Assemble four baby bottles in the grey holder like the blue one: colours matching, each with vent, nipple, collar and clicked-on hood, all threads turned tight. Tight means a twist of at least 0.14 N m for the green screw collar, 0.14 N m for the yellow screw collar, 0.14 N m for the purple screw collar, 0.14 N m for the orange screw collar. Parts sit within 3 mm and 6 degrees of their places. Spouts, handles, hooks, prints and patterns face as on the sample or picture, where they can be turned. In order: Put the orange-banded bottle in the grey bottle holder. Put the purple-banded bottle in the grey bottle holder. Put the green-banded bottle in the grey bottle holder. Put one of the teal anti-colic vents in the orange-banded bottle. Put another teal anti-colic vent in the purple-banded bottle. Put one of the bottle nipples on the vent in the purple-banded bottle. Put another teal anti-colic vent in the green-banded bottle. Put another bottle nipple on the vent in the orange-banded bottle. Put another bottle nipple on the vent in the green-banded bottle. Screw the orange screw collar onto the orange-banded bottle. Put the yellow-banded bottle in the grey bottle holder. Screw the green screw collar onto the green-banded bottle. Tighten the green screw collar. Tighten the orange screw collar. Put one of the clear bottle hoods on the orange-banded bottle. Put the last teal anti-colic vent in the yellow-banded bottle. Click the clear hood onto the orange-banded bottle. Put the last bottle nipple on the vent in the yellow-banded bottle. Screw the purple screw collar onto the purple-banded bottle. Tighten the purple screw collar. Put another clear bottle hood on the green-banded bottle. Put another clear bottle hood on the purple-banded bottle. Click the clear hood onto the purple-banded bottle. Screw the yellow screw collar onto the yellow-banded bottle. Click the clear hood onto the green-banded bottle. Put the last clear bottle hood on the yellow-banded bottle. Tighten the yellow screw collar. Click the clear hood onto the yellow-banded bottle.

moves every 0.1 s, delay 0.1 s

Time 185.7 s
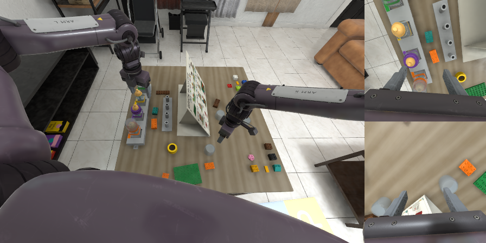C558 R559654325500600500440500420076e614548278 L457624363500600500594500466076e419534307 E514557

B522482525
B520485521
B517488518
B513491514
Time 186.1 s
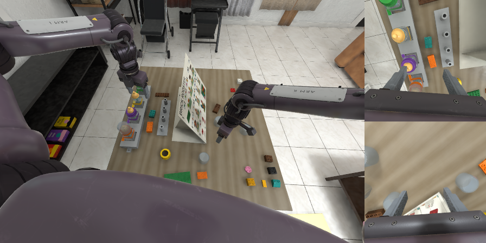C560 R550656320499600499440498420076e599546272 L449625359498600499594501466076e402534296 E514557

B509494511
L491499488 B504496508
R501500495 L501501489
L508502492
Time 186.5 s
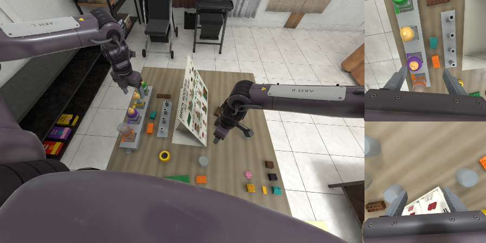C559 R550653320501600501440501420076e605546275 L448624360501600501594499467076e405534297 E514557

hold
hold
R506504501
hold
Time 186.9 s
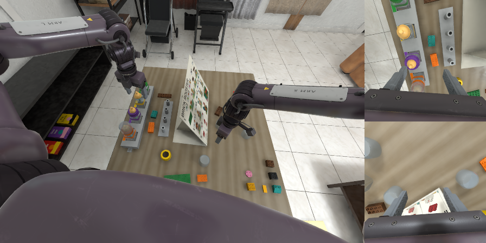C559 R552654321500600500440500420076e604546275 L450624360500600500594500466076e406534299 E514557

L498500495
hold
hold
hold
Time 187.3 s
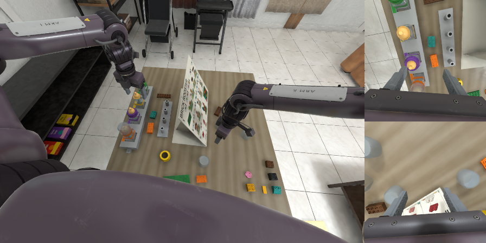C559 R551654321500600500440500420076e604546275 L449624359500600500594500466076e406534298 E514557

R511501501 L505501488500500500500
R524503505 L510502477
R541504509 L516503460
R553505512 L520504446
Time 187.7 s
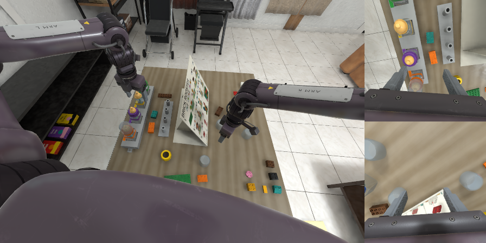C559 R561654324500600500440500420076e609546272 L453625350500600501594500466076e403535296 E514557

R559505514 L523505439
R561506514e492505507 L525506438e498505499
R558510514e487507512 L529506440
R553513513e485520513 L533506443
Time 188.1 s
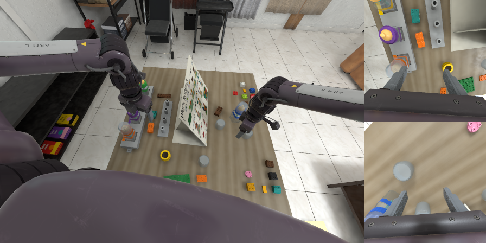C559 R585658331500600500440500420076e613546268 L463627325500600501594500466076e399536294 E514557

R537516508 L539507445
R520518501 L545506450
R509512499 L551506456
L556506464e552499530
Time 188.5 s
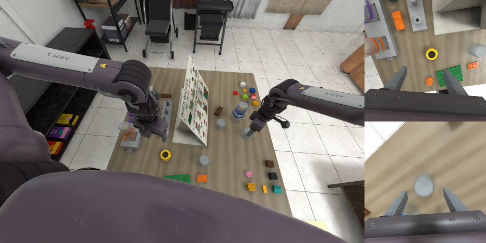C559 R596663334500600500440500420076e614552268 L481630304500600501594500466076e415535306 E514557

R501500497500500500500 L561506474e560493525
R501500496 L564506484e562494517
L564511490e556504511
L561517494
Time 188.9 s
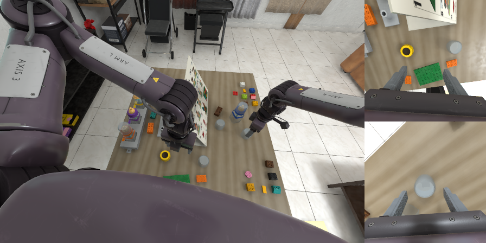C559 R595664334499600500440500420076e612552267 L507634296500600500594500466076e447533315 E514557

L554529496
L545541496
L532551497501500500500e526541500
L520554498
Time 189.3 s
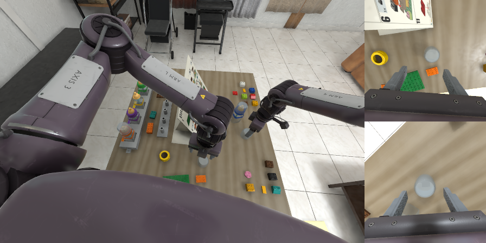C559 R594664334500600500440500420076e611551267 L526650295500600500594500466076e468546314 E514557

L508545499
L501530499
L499515499
hold
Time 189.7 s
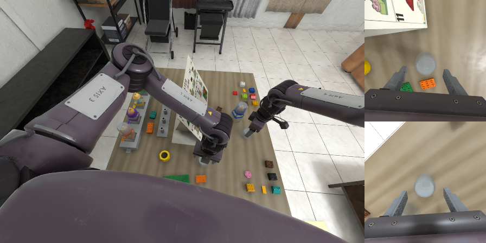C559 R594664333500600500440500420076e612551267 L528664295500600500594500466076e472555313 E514557

hold
hold
hold
hold
L502502499
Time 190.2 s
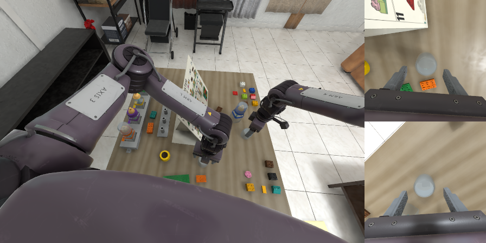C559 R594664334500600500440500420076e612551267 L529664295500600501594500466076e472555313 E514557

hold
hold
hold
R502507496 L501507497
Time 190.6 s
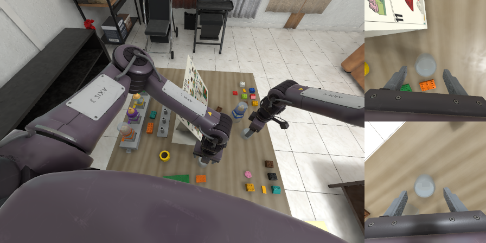C559 R594664334500600500440500420076e612551267 L529664295500600500594500466076e472556313 E514557

R502514497 L502514497
R502523496 L501522498
R502528496 L501526498
R502524496 L501522498
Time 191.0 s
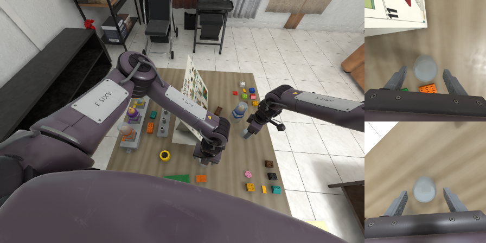C559 R594672334500600500440500420076e610557269 L529673295500600500594500466076e474561312 E514557

R502515496 L501515498
R502507496 L501507497
L500502498
hold
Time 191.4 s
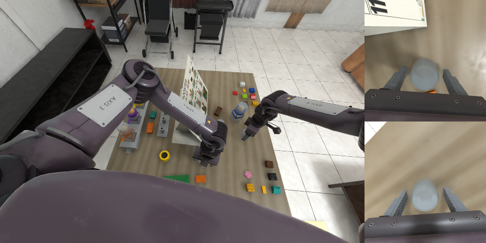C559 R594676334500600500440500420076e608559269 L529677295500600501594500466076e474564311 E514557

R501501495500500500474 L500501498500500500474
hold
hold
hold
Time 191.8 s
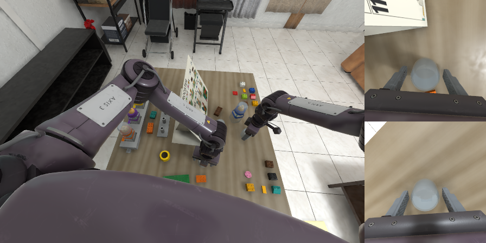C559 R594676334500600501440500420056e609560269 L529677295501600500594500466076e474564311 E514557

R502501495499500499500
hold
hold
hold
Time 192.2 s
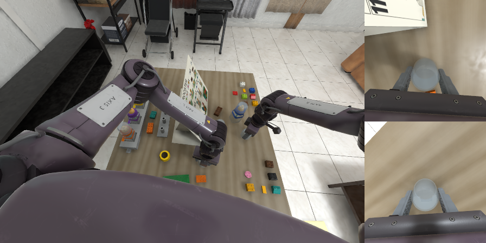C559 R594676334500600500440500420052e608560270 L529677295500600500594500466053e474564311 E514557

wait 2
R502492495 L500490498
R502481495 L500478498500499501500
R499465495 L498461499500498501500
R494452493 L493448499500497500500e475466510
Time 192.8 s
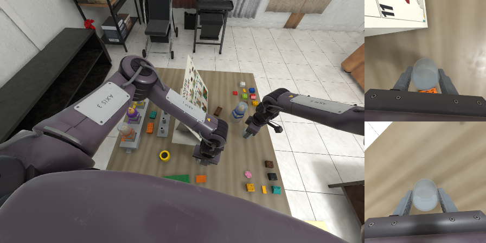C559 R594670334500600500440500420052e611554267 L529670295500600500594500467053e472558313 E514557

R485446490e492475509 L484443502500496500500
R476448485e487476511 L473446504500496501500
R466454483e485481513 L460455508500497501500
R459461481e482486516 L451465510499497501500
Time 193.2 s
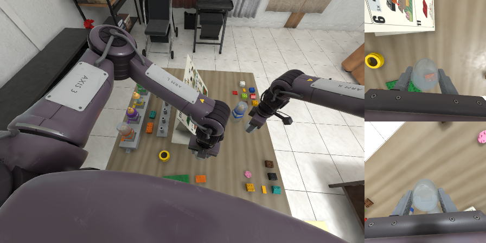C559 R585646330500600501440501420052e614541263 L519645298500600501596500472053e456541315 E514557

R456467479e480491519 L445476512499497500500
R454471478e476491522 L443484514500497500500
R454477478500500501500e473491524 L444489517500496501500
R458483480e468487526 L445490521500496502500
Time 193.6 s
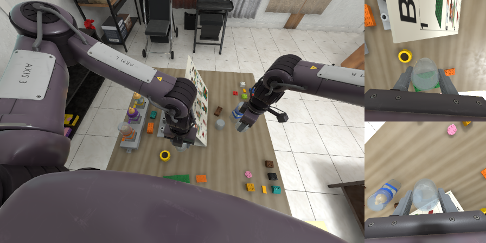C559 R566632323501600501440501420052e613535265 L495636305501600501597499476053e428535311 E514557

R472496486e469493526 L447490526500497501500
R487507492e473502524 L449491529500497501500
R497508496 L452491534500496501500
L455490538500496501500
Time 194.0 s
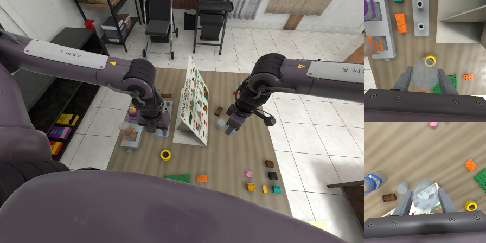C559 R555630319500600501440501420052e611533268 L472632318501600501598500481053e406535299 E514557

L457490540499497501500
L458490543500497501500
L459491544500497500500
L460494544500496500500
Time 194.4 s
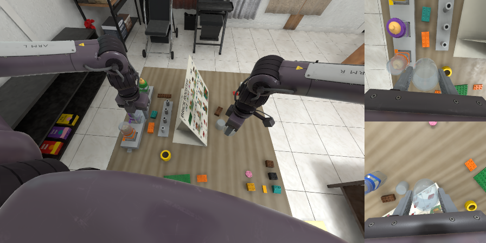C559 R555631319500600501440500420052e611533268 L452627338500600500599500486053e397537291 E514557

L464506540500496501500
R502501498 L471518533501497501500e518504520
L483523520e518506520
L495521507e517508519
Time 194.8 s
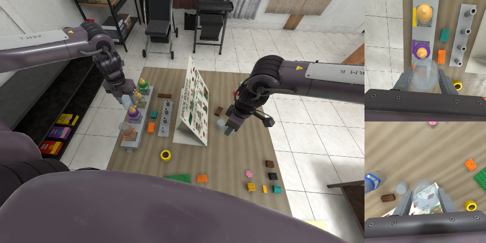C559 R555631319500600501440500420052e612533268 L437631355500600500600500492053e399538292 E514557

L501513499e515505516
hold
L502500496
hold
